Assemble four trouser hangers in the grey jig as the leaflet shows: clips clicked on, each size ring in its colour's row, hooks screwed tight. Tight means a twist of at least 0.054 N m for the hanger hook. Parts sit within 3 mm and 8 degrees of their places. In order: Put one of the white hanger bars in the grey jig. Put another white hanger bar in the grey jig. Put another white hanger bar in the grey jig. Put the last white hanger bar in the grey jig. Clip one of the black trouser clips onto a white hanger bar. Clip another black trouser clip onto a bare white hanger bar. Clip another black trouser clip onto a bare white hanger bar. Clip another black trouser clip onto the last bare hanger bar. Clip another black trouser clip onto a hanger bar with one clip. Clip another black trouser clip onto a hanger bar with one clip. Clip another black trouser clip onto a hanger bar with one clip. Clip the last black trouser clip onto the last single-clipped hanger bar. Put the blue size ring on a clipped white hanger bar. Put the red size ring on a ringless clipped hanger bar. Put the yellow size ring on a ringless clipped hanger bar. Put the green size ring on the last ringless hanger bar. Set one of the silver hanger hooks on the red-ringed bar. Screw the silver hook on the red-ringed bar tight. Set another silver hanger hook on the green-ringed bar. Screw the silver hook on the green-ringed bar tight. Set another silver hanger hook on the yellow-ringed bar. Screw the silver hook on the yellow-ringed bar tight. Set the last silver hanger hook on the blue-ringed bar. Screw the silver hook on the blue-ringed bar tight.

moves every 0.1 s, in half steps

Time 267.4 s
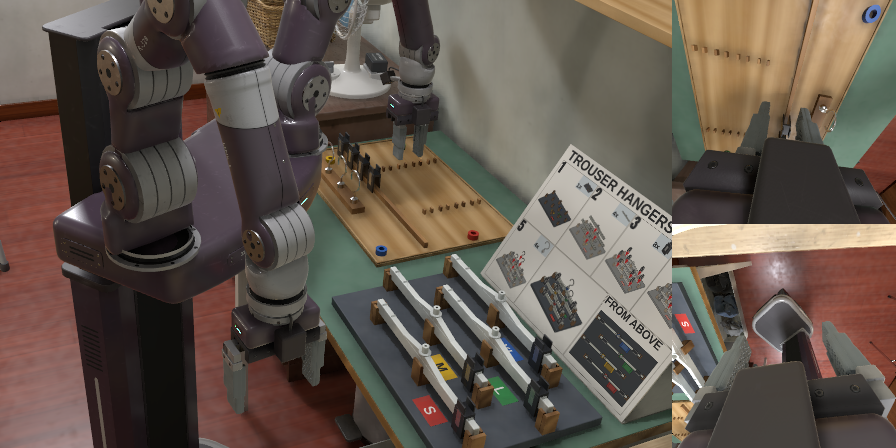C533 R490685439500600500414500449094e466567467 L550700634500600499408500460036e524583609

hold
B499500500
B491504500
B478511500
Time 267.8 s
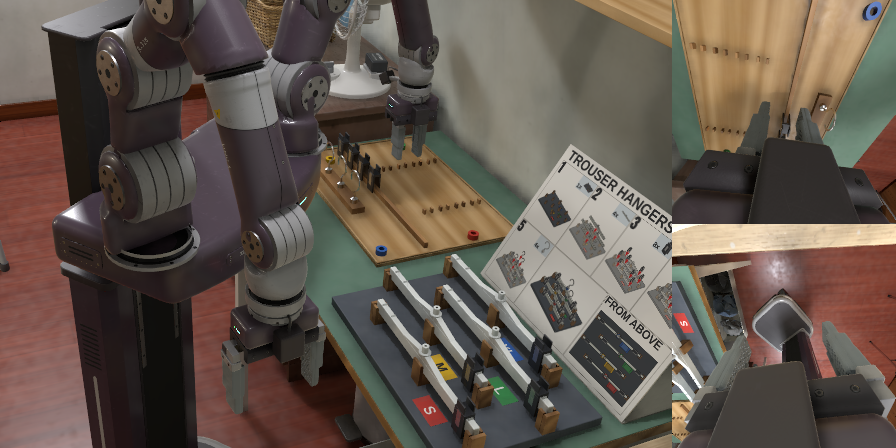C533 R489685440499600501414500449094e465567468 L548700635500600499408500460036e523583610

B465518500
B459521500
B459521500
B467516500
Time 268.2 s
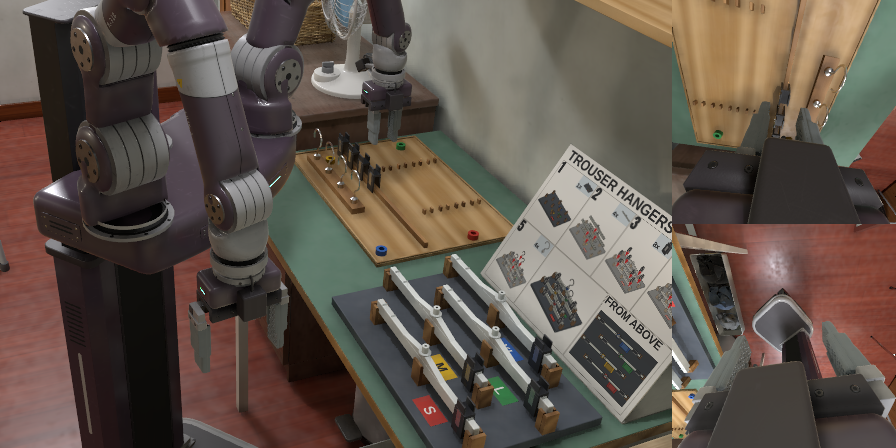C533 R477684458500600500414500449094e454567482 L536700652501600498408500460036e512583625

B481509500
hold
hold
hold
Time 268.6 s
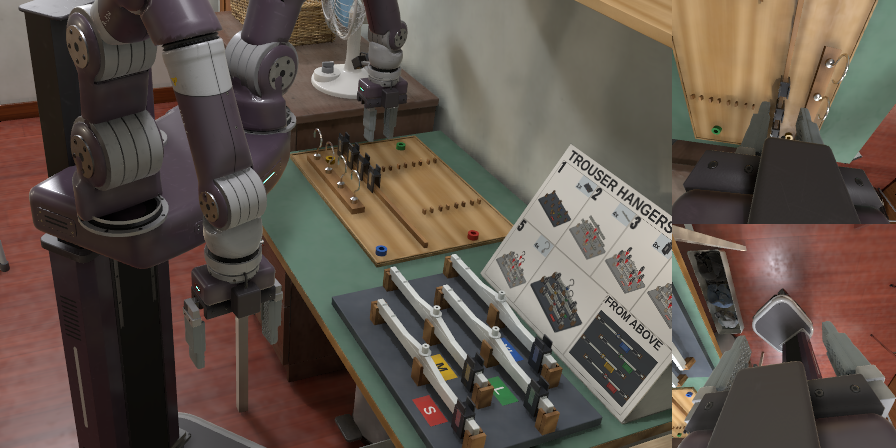C533 R476685459500600500414500449094e452568486 L535700653500600499408500460036e510583628

hold
hold
hold
hold
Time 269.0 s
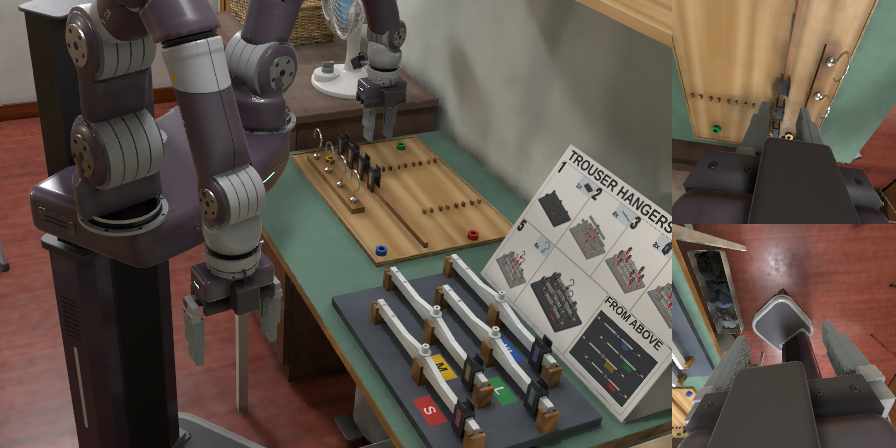C533 R476685460500600500414500449094e452567486 L535700654500600499408500460036e510583629

hold
L500512496
L500530496
L502548496500502500500
